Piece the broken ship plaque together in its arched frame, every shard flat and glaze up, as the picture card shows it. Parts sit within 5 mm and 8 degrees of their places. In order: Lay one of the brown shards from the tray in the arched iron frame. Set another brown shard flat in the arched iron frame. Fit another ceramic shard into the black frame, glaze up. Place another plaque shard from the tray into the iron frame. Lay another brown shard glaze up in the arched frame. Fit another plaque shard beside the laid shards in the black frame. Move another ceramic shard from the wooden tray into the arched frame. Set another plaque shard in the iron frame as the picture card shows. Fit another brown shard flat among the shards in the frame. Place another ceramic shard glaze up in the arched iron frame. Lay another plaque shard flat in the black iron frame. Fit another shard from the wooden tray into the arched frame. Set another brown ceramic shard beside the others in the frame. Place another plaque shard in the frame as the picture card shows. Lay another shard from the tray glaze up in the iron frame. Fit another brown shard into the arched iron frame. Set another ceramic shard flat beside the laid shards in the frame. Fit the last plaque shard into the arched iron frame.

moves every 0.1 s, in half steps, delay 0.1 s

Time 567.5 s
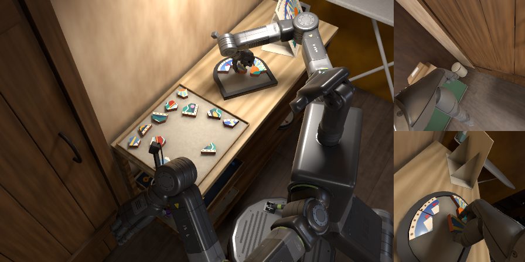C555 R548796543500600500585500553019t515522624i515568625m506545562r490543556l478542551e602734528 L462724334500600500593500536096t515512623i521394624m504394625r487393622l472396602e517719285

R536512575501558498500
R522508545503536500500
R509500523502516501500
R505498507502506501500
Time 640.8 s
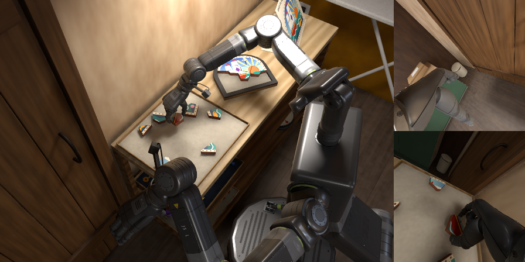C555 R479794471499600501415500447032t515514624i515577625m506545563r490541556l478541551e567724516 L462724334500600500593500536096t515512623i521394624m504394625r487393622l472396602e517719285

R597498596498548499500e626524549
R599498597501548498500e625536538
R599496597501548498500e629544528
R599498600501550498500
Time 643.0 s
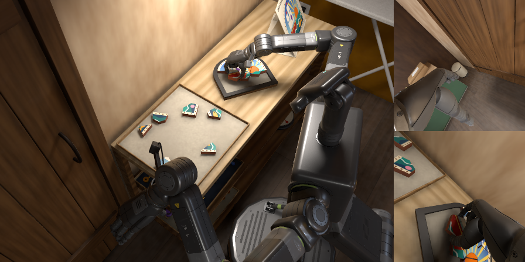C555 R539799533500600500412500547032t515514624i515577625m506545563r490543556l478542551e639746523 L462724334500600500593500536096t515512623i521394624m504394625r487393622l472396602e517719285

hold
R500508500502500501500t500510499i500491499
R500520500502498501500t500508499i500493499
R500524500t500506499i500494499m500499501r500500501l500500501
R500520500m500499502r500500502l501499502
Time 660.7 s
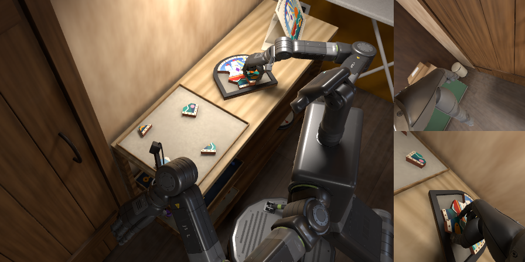C555 R559798528501600500410501543024t515519624i515572625m506545563r490542556l478542551e659756510 L463724333500600500593500536096t515512623i521394624m504394625r487393622l472396602e517719285

R511502512502488501500e508506491
Re503504497
hold
hold
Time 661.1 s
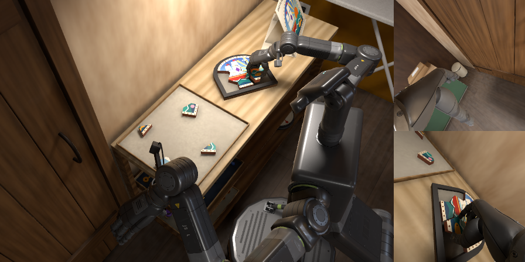C555 R563799532499600500405499531024t515519624i515572625m506545563r490542556l478542551e662757507 L462724334500600500593500536096t515512623i521394624m504394625r487393622l472396602e517719285

hold
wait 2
R497498497500498500500
hold
hold
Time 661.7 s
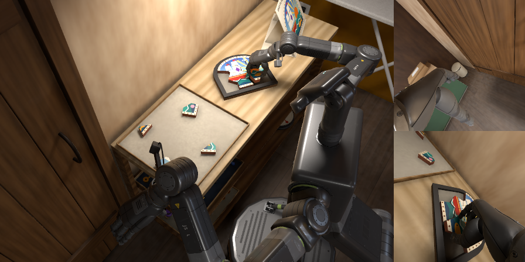C555 R562799531499600500405499530024t515519624i515572625m506545563r490542556l478542551e662757507 L462724334500600500593500536096t515512623i521394624m504394625r487393622l472396602e517719285

R498500499
hold
Rt500510498i501490498r500501499
R500504500500500497500t500508499i501492499
R500512500501500496500t500506499i500494499r500501500
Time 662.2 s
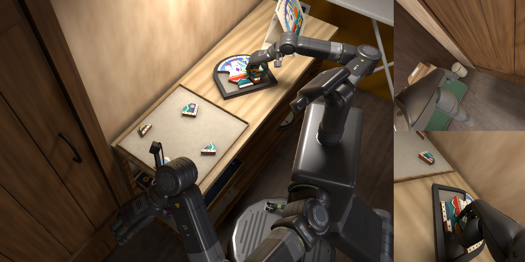C555 R562799531499600500405499530024t515519624i515572625m506545563r490542556l478542551e661757508 L462724334500600500593500536096t515512623i521394624m504394625r487393622l472396602e517719285

R499512502t500505499i500495499m500500501r500500501l500500501
R496508502t500504500m500499502r500499502l501499502
R496504502i501496500m500499503r500499503
R495502503t500504500m500499503l501499502
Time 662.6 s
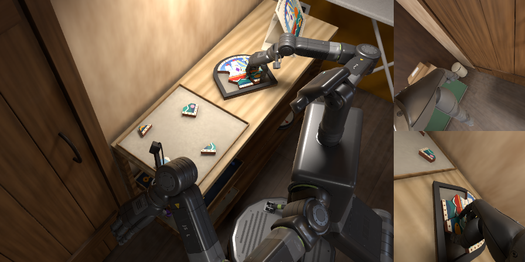C555 R562801532501600501405501530025t515518624i515572625m506545564r490542557l478541552e661756508 L462724334500600500593500536096t515512623i521394624m504394625r487393622l472396602e517719285

R495502503i501497500m500500503r500500502l500499502
R496500502t500503499m500500503r500500502
Rl500500502
hold
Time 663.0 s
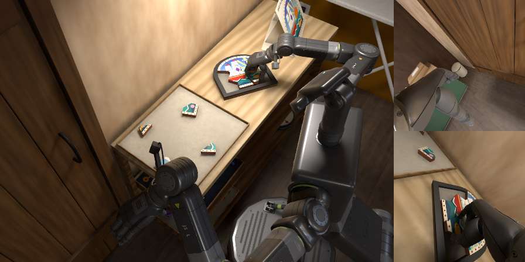C555 R561802532501600501405501530025t515518624i515573626m506544568r490542560l478540554e660755509 L462724334500600500593500536096t515512623i521394624m504394625r487393622l472396602e517719285

Rm500500501r500499501
hold
Rt500502500i500498499
Rt500501500i500499500r500501500
Rt500499500i500501500m500500499
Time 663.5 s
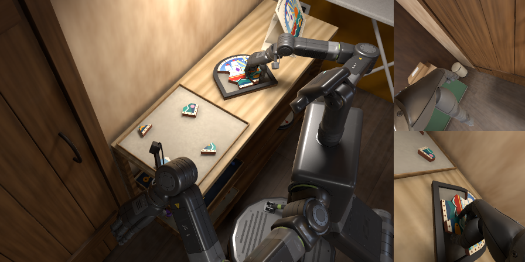C555 R561802532501600501405501530026t515518624i515573625m506544569r490541561l478540556e660755509 L462724334500600500593500536096t515512623i521394624m504394625r487393622l472396602e517719285

R498496499t500499500i500501500
R498492499t500498500i500502500
R494484498t500494500i500508500m500500502r500499501l500500501
R488478492t500489500i500513500m500500504r500499503l500500502
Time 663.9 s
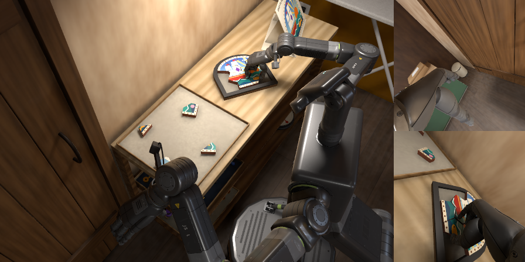C555 R561801532501600501405501530028t515516624i515575626m506544568r490542561l478540556e660755509 L462724334500600500593500536096t515512623i521394624m504394625r487393622l472396602e517719285

R466476479500498500500t500485500i500516500m500500505r500499503
R439478467500496500500t500490500
R417486456500494500500r500500502l500500501
R402494445500494500500i500501500m500500501
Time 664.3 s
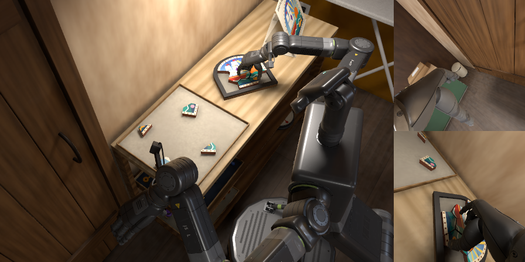C555 R552797527501600501404501529050t515502624i515591626m506544573r490540564l478540558e655753514 L463724333500600500593500536096t515512623i521394624m504394625r487393622l472396602e517719285

R394498439500494500500
R393500438500492500500l501499501
R393498438499492502500
R394498439499494502500e375452530
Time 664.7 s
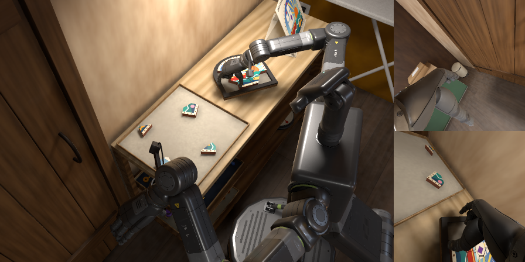C555 R530797514501600501403501523051t515502624i515592626m506544574r490541566l478540559e633743525 L462724334500600500593500536096t515512623i521394624m504394625r487393622l472396602e517719285

R396502440500494503500e374456516
R395506442500492503500e373462505
R397516439500492500500e367472492
R400518441502494501500
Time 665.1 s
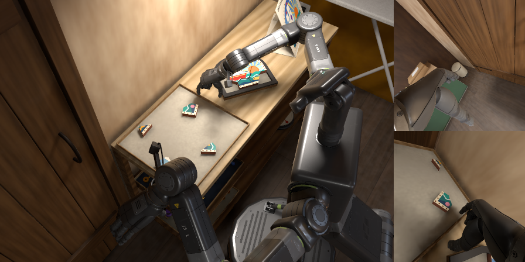C555 R507798501501600500402501518051t515502624i515592626m506544574r490541566l479539559e605734529 L462724334500600500593500536096t515512623i521394624m504394625r487393622l472396602e517719285

R415518449500496503500
R434518460499496502500
R460510476
R482504490500498503500
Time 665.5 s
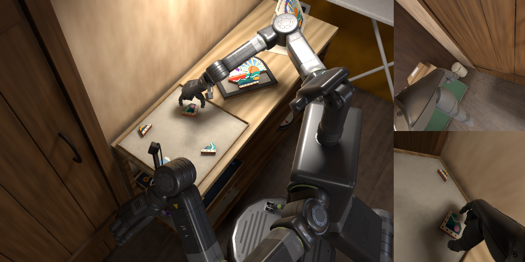C555 R490802490501600500401501515051t515502624i515592626m506544574r490541566l479539559e583732524 L462724333500600500593499536096t515512623i521394624m504394625r487393622l472396602e517719285

R496500499
hold
hold
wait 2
R503498500
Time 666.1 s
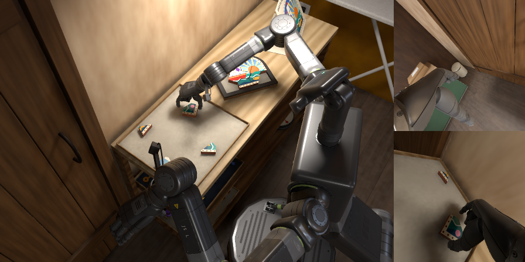C555 R489803490500600500401500514051t515502624i515592626m506544574r490541566l479539559e580733523 L462724333500600500593500536096t515512623i521394624m504394625r487393622l472396602e517719285

R504498501
R504496501
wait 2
R503498500
R503500500t501504500
R503510500t501506500i500497499
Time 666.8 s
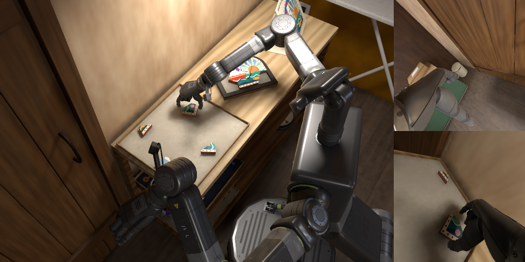C555 R489803490500600500401500514051t515502624i515592626m506544574r490541566l479539559e580733524 L462724333500600500593500536096t515512623i521394624m504394625r487393622l472396602e517719285

R503520500t500506500
R501522498t500506500i500496500
R500518500t500505500i500493500
Rt500505500
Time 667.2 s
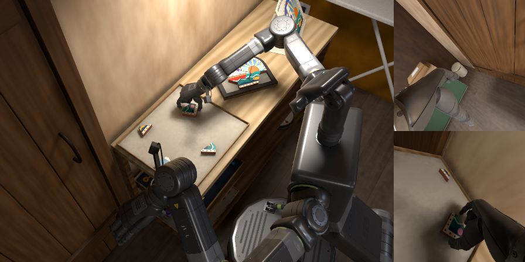C555 R489806490500600500401500514043t515508624i515588625m506544574r490541566l479539559e580734524 L462724333500600500593500536096t515512623i521394624m504394625r487393622l472396602e517719285

R502502501t500499500i500495500
Rt500502500
Rt500507500i500493500m500500498r500500499l500500499
R503498500t501513500i501490500m500500497r500500497l500500497
Rt501513499i501489499m500500497l501500497
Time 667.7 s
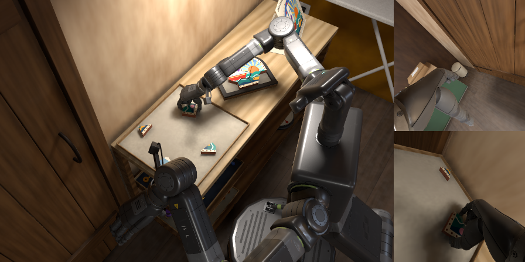C555 R489808490500600500401500514038t515510624i515583625m506544573r490540565l479539559e580735524 L462724333500600500593500536096t515512623i521394624m504394625r487393622l472396602e517719285

Rt501513499i501488499m500500497r500500497
Rm500500497r500500497l501501498
R503492500m500500497l500500498
R503484500m500500497r500500497l500500498e503484500
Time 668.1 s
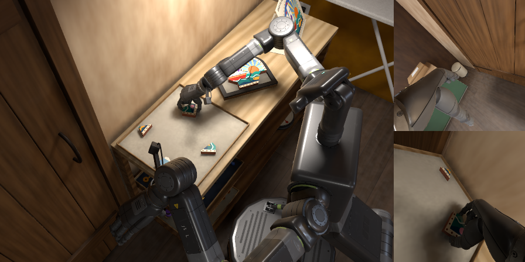C555 R489808490500600500401500514037t515511624i515583625m506544569r490540561l479540555e580735524 L462724333500600500593500536096t515512623i521394624m504394625r487393622l472396602e517719285

R502464501m500500497r500500497l500500498
R504444501500502500500
R516440509500510500500m500500497r500501497l500501498
R534450521500520500500
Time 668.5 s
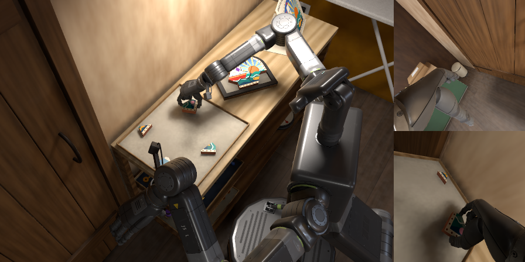C555 R490800490500600500401500516037t515511624i515583625m506544566r490540558l479540553e581731524 L462724333500600500593500536096t515512623i521394624m504394625r487393622l472396602e517719285

R560470543500538500500
R584488558500554500500m500501498r499501499l500501499
R599500569500566500500
R605504574500570500500e579514512
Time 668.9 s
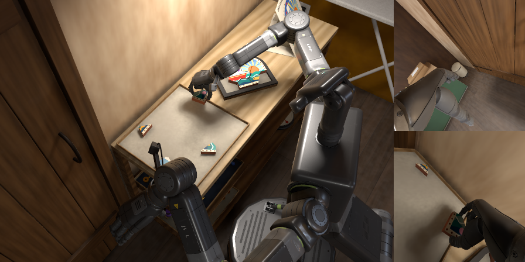C555 R504795500500600500411500545037t515511624i515583625m506544563r490542556l478541551e592731527 L462724333500600500593499536096t515512623i521394624m504394625r487393622l472396602e517719285

R608508576500572500500t500512499r500502499e576512507
R604512573500568497500
R590514561500560497500
R572512548501546498500
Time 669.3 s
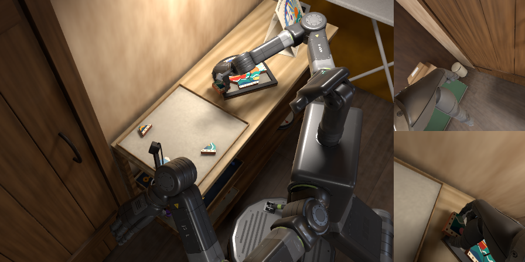C555 R525797516500600500444500583037t515511624i515583625m506545562r490543556l478542551e609735529 L462724334500600500593500536096t515512623i521394624m504394625r487393622l472396602e517719285

R545508530501530498500
R524504515501516498500
R509500505
hold
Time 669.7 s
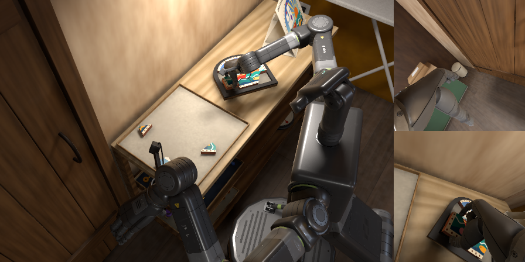C555 R534799522500600500462500592037t515511624i515583625m506545562r490543556l478542551e616738528 L462724334500600500593500536096t515512623i521394624m504394625r487393622l472396602e517719285

R500498500
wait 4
R500498497
hold
hold
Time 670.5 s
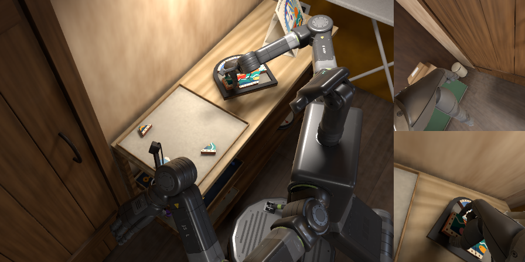C555 R534799522500600500461500592037t515511624i515583625m506545562r490543556l478542551e616738528 L462724334500600500593500536096t515512623i521394624m504394625r487393622l472396602e517719285

hold
R500504497t501511499i501489499
R500512497501502498500t501508500i501491500
R501514498t501507500i501493500m500500501r500500501
R503510500t500506500i500494500m500500502r500499502l500500501
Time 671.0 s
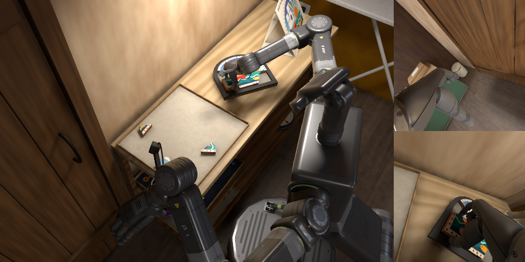C555 R533800522501600501462500592038t515511624i515583625m506545562r490543556l478542551e615738529 L462724334500600500593500536096t515512623i521394624m504394625r487393622l472396602e517719285

R503504503t500505500i500495500m500500503l501499502
R503500503i500496500m500499503r500499502l501499502
Rt500504500m500499503r500499502l501499502
R503500500r500499502l500500502
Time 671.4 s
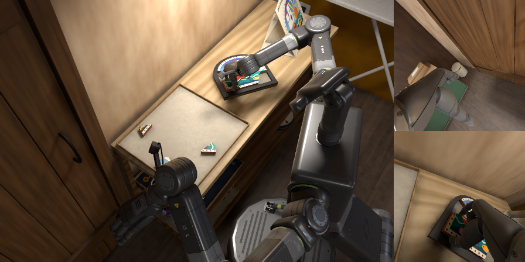C555 R534802522501600501462500593038t515510625i515583625m506544565r490542558l479541553e615738529 L462724334500600500593500536096t515512623i521394624m504394625r487393622l472396602e517719285

R503504500i500496500m500500502r500499502l500500502
R503506500m500500502
Rr500500502
R500500500
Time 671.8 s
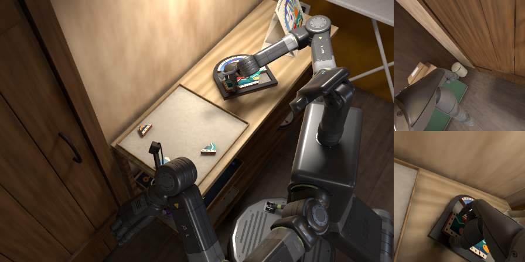C555 R534803522501600501462500593038t515510625i515583626m506544568r490541560l478540555e615738529 L462724334500600500593500536096t515512623i521394624m504394625r487393622l472396602e517719285

Rt500504500m500500501l501499501
Ri500497500
hold
hold
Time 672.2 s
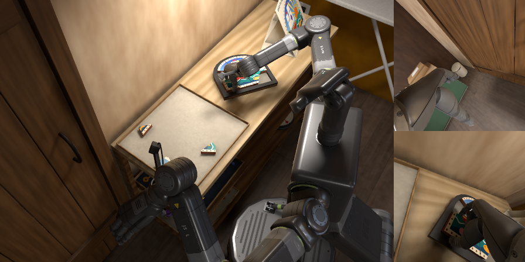C555 R534804522501600501462500593038t515510625i515584626m506544569r490541562l479539556e615738529 L462724334500600500593500536096t515512623i521394624m504394625r487393622l472396602e517719285

Rt500502500i500498500
R501496498t500499500i500499500
R501494498i500501500
R501490498t500498500i500502500
R497480497t500497500i500504500m500500501r500500501
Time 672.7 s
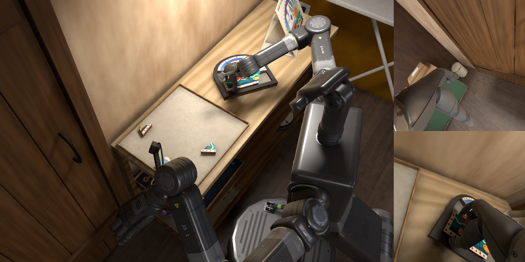C555 R534803522501600501462499593039t515509625i515584626m506544570r490541562l479539556e615738529 L462724334500600500593500536096t515512623i521394624m504394625r487393622l472396602e517719285

R490470494498498499500m500500503r500500502l500500502
R467468480t500498500m500500503
R443474465500496500500m500500503r500500502
R413484447500492500500t500499500l500500502e396464496
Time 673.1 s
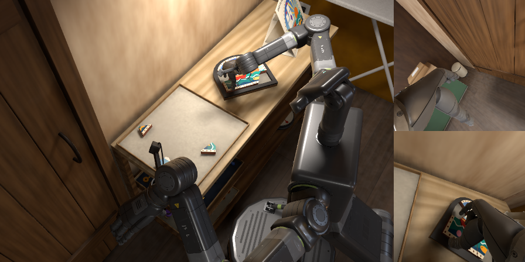C555 R531798521501600500461500592044t515507625i515587626m506544572r490541563l479539558e612736529 L462724334500600500593500536096t515512623i521394624m504394625r487393622l472396602e517719285

R393492435500492500500r500500502e370462484
R382496429502492501500m500500501r500499501e363472473
R381500427499490502500r500499501e368484461
R382498429499490502500e380488453
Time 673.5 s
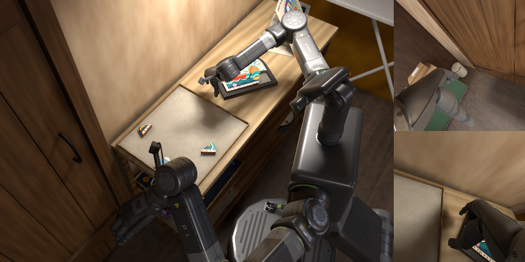C555 R510796507501600501456500590045t515506625i515588626m506544574r490541565l479539559e586730525 L462724334500600500593500536096t515512623i521394624m504394625r487393622l472396602e517719285

R381496427500490503500e383492443
R383498427500492503500e388500434
R385500428500492500500e396508428
R382502429499490502500e401514419
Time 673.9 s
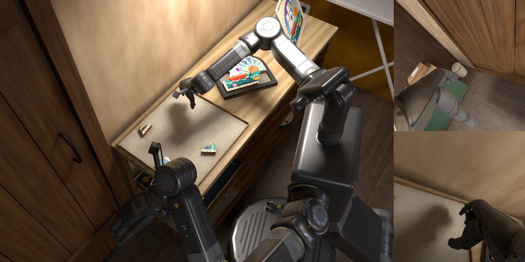C555 R484797492501600500450500587045t515506625i515588626m506544574r490540566l479539559e561728513 L462724333500600500593500536096t515512623i521394624m504394625r487393622l472396602e517719285

R382506429500490503500e409518409
R385512431500490503500
R393518435500492503500
R409520446500494503500
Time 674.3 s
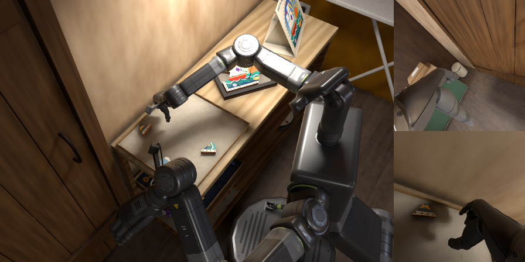C555 R459798476501600500444501583045t515506625i515588626m506544574r490540566l479539559e541732493 L462724333500600500593500536096t515512623i521394624m504394625r487393622l472396602e517719285

R429516460502494501500
R457510479
R481504492500498503500
R496500502
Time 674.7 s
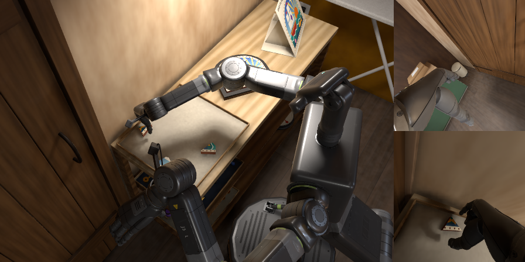C555 R443802465501600500441501581045t515506625i515588626m506544574r490540566l479539559e531740474 L462724333500600500593499536096t515512623i521394624m504394625r487393622l472396602e517719285

hold
hold
hold
hold
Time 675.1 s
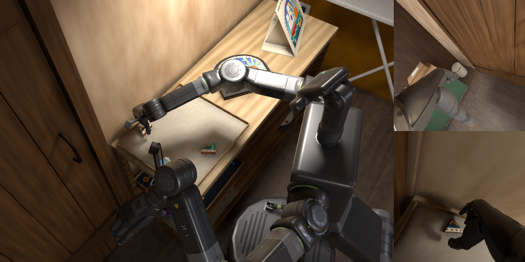C555 R442803465500600500441500581045t515506625i515588626m506544574r490540566l479539559e531740473 L462724333500600500593500536096t515512623i521394624m504394625r487393622l472396602e517719285

hold
R503496503
R505496504
hold
hold
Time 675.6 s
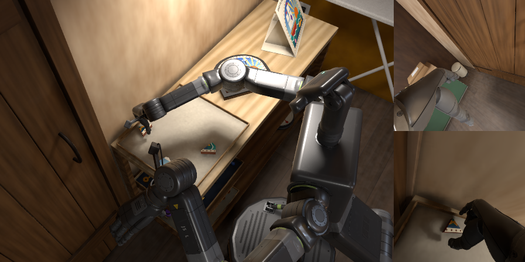C555 R442803466500600500441500581045t515506625i515588626m506544574r490540566l479539559e531740474 L462724333500600500593499536096t515512623i521394624m504394625r487393622l472396602e517719285

hold
Rt500503500i500496500
R502500501
R502502501i500496500
R503502500t500502500i500496500
R503502500t500503500i500496500
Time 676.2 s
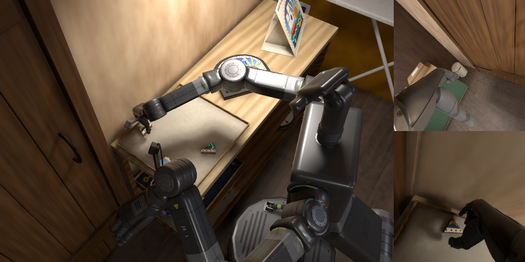C555 R442803466500600500441500581040t515508625i515584626m506544574r490540566l479539559e531740474 L462724333500600500593499536096t515512623i521394624m504394625r487393622l472396602e517719285

Ri500495500
R503500503t500503500i500495500
R503502503t500503500i500495500
R503508503t500503500i500495500
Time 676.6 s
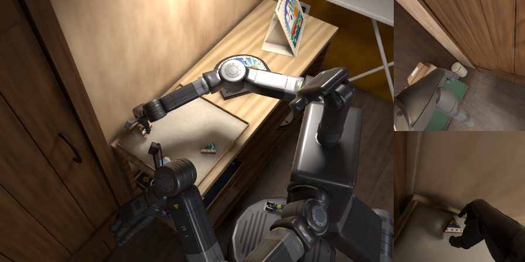C555 R442804466500600500441500581035t515511625i515578626m506544574r490540566l479539559e531741474 L462724333500600500593499536096t515512623i521394624m504394625r487393622l472396602e517719285

R503512500t500504500i500494500
R503514500t500504500i500494500
R504512501t500505500i500494500
R503506503t500505500i500494500
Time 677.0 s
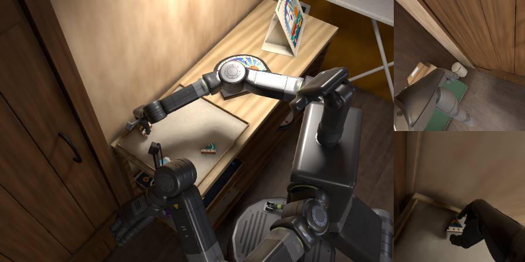C555 R442806466500600500441500581027t515515625i515571626m506544574r490540566l479539559e531742473 L462724333500600500593499536096t515512623i521394624m504394625r487393622l472396602e517719285

Rt500505500i500494500
Rt500505500i500494500
Rt500506500i500494500
Rt500503499i500496499
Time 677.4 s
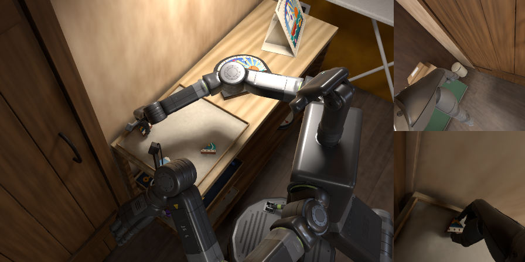C555 R442808466500600500441500581019t515520625i515565626m506544574r490540566l479539559e531743473 L462724333500600500593499536096t515512623i521394624m504394625r487393622l472396602e517719285

Rt500507498i501492497m500500498r500500498l500500499
Rm500500497r500500497l501500497
Rt500510498i501492498m500500497
R504492501t501510499m500500497r500500497l501500497
